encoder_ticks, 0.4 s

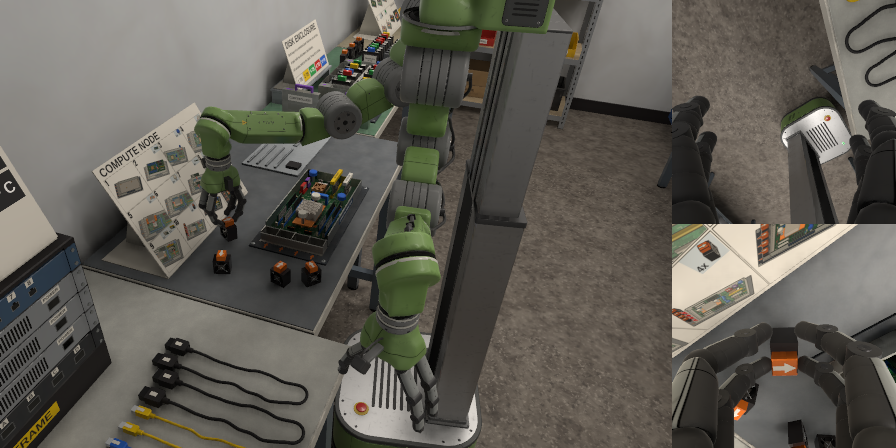R joints -28 24 30 45 138 122 -60, 550 53 74, 0 0 -100, -70 -72 0, 19, tips 18 -17 146, 18 18 147, -18 19 147, -18 -19 147. L joints 85 -15 76 55 68 -157 127, 115 607 179, 0 0 -100, 81 -58 0, 126, tips 18 74 147, 18 -74 147, -18 -74 147, -18 74 147. Torso joints 757. Base. Camera 157 1145 863, 8 -81 -58, -99 -12 4
1730,2317,2386,2559,3621,3432,1369,19,18,-17,146,18,18,147,-18,19,147,-18,-19,147,3021,1873,2913,2678,2823,262,3491,126,18,74,147,18,-74,147,-18,-74,147,-18,74,147,757,0,0,2048

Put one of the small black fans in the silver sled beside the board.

1727,2283,2467,2571,3561,3529,1301,19,18,-17,146,18,18,146,-18,14,146,-18,-15,146,3022,1873,2913,2678,2823,262,3491,126,18,74,147,18,-74,147,-18,-74,147,-18,74,147,757,0,0,2048
